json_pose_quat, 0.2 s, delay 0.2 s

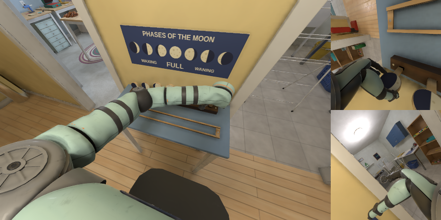R 483 -226 1317, 80 59 -5, 59 -81 -3, 81, tips 13 -10 103, 18 89 104, 3 90 105. L 582 -70 895, 75 35 -57, 0 86 52, 34, tips 12 -7 104, 12 -69 105, 6 -38 53. Base. Head 20 46. Camera 139 25 1347, 54 23 -81, 34 -94 -5
{"right": {"position": [0.483, -0.226, 1.317], "rotation": [0.226, -0.692, -0.214, -0.651], "gripper": 0.081, "thumb": [0.013, -0.010, 0.103], "index": [0.018, 0.089, 0.104], "middle": [0.003, 0.090, 0.105]}, "left": {"position": [0.582, -0.070, 0.895], "rotation": [0.394, 0.107, 0.879, 0.246], "gripper": 0.034, "thumb": [0.012, -0.007, 0.104], "index": [0.012, -0.069, 0.105], "middle": [0.006, -0.038, 0.053]}, "base": [0.000, 0.000, 0.000], "head": [0.346, 0.811]}

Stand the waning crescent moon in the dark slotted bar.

{"right": {"position": [0.483, -0.225, 1.317], "rotation": [0.225, -0.692, -0.215, -0.651]}, "left": {"position": [0.581, -0.070, 0.885], "gripper": 0.019, "thumb": [0.013, -0.018, 0.104], "index": [0.014, -0.058, 0.105], "middle": [0.006, -0.038, 0.052]}}
